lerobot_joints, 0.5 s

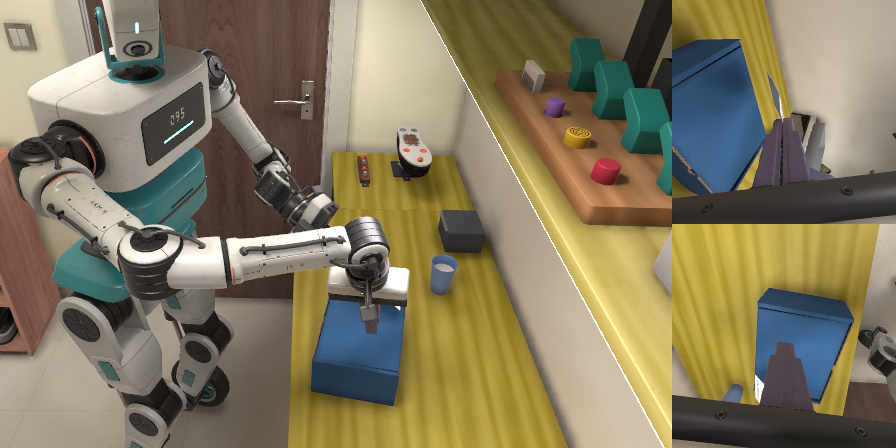R joints 88 25 -87 60 100 -80 -67, 607 -119 209, 4 30 -95, -98 -18 -10, 0. L joints 25 20 -54 120 -15 -70 -30, 540 22 205, 89 -23 -39, 42 10 90, 0. Torso joints 387. Base. Camera 756 -836 974, -25 76 -60, 93 35 6
{"right_j1.pos": 88.3, "right_j2.pos": 24.9, "right_j3.pos": -86.5, "right_j4.pos": 60.3, "right_j5.pos": 100.1, "right_j6.pos": -79.5, "right_j7.pos": -66.8, "right_grip.pos": 0, "left_j1.pos": 25.1, "left_j2.pos": 19.5, "left_j3.pos": -53.5, "left_j4.pos": 120.0, "left_j5.pos": -15.3, "left_j6.pos": -69.8, "left_j7.pos": -29.7, "left_grip.pos": 0, "t1.pos": 386.6, "forward.pos": 0.0, "left.pos": 0.0, "turn_left.pos": 0.0}

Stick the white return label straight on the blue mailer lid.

{"right_j1.pos": 88.3, "right_j2.pos": 24.9, "right_j3.pos": -86.5, "right_j4.pos": 60.3, "right_j5.pos": 100.1, "right_j6.pos": -79.5, "right_j7.pos": -66.8, "right_grip.pos": 0, "left_j1.pos": 24.2, "left_j2.pos": 15.5, "left_j3.pos": -56.9, "left_j4.pos": 115.7, "left_j5.pos": -19.2, "left_j6.pos": -66.9, "left_j7.pos": -28.5, "left_grip.pos": 0, "t1.pos": 386.6, "forward.pos": 0.0, "left.pos": 0.0, "turn_left.pos": 0.0}
